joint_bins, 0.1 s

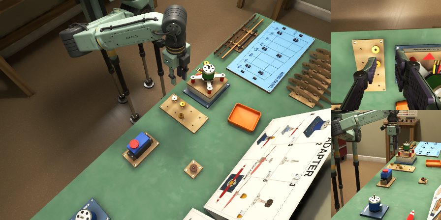R joints 68 107 -67 111 115 -104 39, 633 -58 983, 0 0 -100, -18 98 0, 32. Torso joints 590. Camera 1095 -364 1648, -47 24 -85, 56 83 -8

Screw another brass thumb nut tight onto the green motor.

130 125 125 129 124 130 92 69 128
